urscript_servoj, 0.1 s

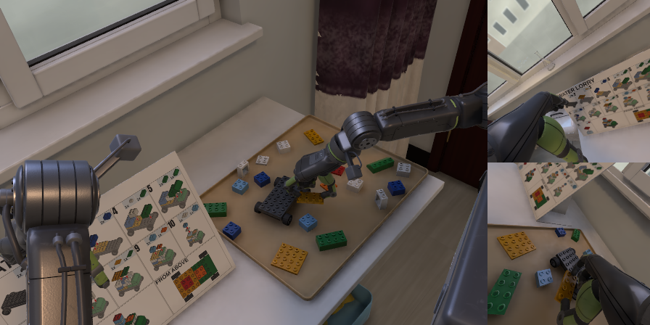R joints 25 68 -40 121 53 -56 23, 424 -264 51, -1 0 -100, 91 41 -1, 30, tips 16 17 108, 16 78 108, 6 45 63, -10 43 56, -22 42 51. L joints 95 48 -59 97 70 -98 42, 533 248 366, 0 0 -100, -100 0 0, 96, tips 15 12 123, 21 -106 124, 4 -106 125, -13 -107 122, -28 -104 102. Torso joints 371. Base. Camera 116 385 835, 45 -59 -67, -84 -53 -9
servoj([0.4358, 1.1808, -0.6907, 2.1133, 0.9254, -0.9696, 0.4020]) # right
rq_move(176) # right
set_thumb([0.016, 0.017, 0.108]) # right
set_index([0.016, 0.078, 0.108]) # right
set_middle([0.006, 0.045, 0.063]) # right
set_ring([-0.010, 0.043, 0.056]) # right
set_little([-0.022, 0.042, 0.051]) # right
servoj([1.6547, 0.8404, -1.0375, 1.6945, 1.2191, -1.7035, 0.7322]) # left
rq_move(0) # left
set_thumb([0.015, 0.012, 0.123]) # left
set_index([0.021, -0.106, 0.124]) # left
set_middle([0.004, -0.106, 0.125]) # left
set_ring([-0.013, -0.107, 0.122]) # left
set_little([-0.028, -0.104, 0.102]) # left
set_torso([0.371])
set_base([0.000, 0.000, 0.0000])

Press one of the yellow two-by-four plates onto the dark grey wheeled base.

servoj([0.5465, 1.1295, -0.7397, 1.9774, 1.1880, -0.9525, -0.0197]) # right
rq_move(217) # right
set_thumb([0.016, 0.026, 0.105]) # right
set_index([0.017, 0.069, 0.105]) # right
set_ring([-0.010, 0.044, 0.056]) # right
set_little([-0.021, 0.041, 0.051]) # right
set_base([0.000, 0.000, 0.0002])
